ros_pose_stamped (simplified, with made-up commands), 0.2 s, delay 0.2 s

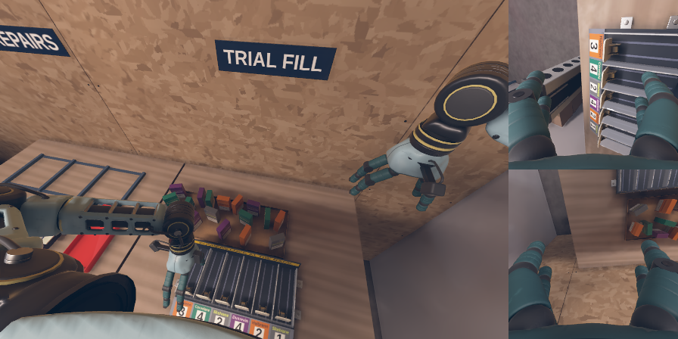R 442 -181 443, 0 0 -100, 0 100 0, 112, tips 19 -66 131, 19 66 131, -19 66 131, -19 -66 131. L 187 244 173, -39 -3 -92, 92 8 -39, 112, tips 19 66 131, 19 -66 131, -19 -66 131, -19 66 131. Base. Head 17 49. Camera 129 24 787, 63 20 -75, 30 -95 0
right_pose: {position: {x: 0.4416, y: -0.1806, z: 0.4428}, orientation: {x: 0.000, y: -1.000, z: 0.000, w: 0.001}}
right_gripper: {position: 0.1117}
right_thumb: {thumb_x: 0.0186, thumb_y: -0.0659, thumb_z: 0.1311}
right_index: {index_x: 0.0186, index_y: 0.0657, index_z: 0.1312}
right_middle: {middle_x: -0.0186, middle_y: 0.0657, middle_z: 0.1312}
right_ring: {ring_x: -0.0186, ring_y: -0.0657, ring_z: 0.1312}
left_pose: {position: {x: 0.1867, y: 0.2436, z: 0.1731}, orientation: {x: -0.663, y: -0.722, z: 0.147, w: 0.135}}
left_gripper: {position: 0.1117}
left_thumb: {thumb_x: 0.0186, thumb_y: 0.0661, thumb_z: 0.1310}
left_index: {index_x: 0.0186, index_y: -0.0661, index_z: 0.1310}
left_middle: {middle_x: -0.0186, middle_y: -0.0661, middle_z: 0.1310}
left_ring: {ring_x: -0.0186, ring_y: 0.0661, ring_z: 0.1310}
base: {forward: 0.0000, left: 0.0000, turn_left: 0.000}
head: {pan: 0.301, tilt: 0.849}

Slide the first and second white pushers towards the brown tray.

right_pose: {position: {x: 0.4408, y: -0.1806, z: 0.4431}, orientation: {x: 0.000, y: -1.000, z: 0.000, w: 0.001}}
left_pose: {position: {x: 0.0946, y: 0.2340, z: 0.1280}, orientation: {x: -0.663, y: -0.722, z: 0.147, w: 0.135}}
base: {forward: -0.0002, left: 0.0001, turn_left: 0.000}
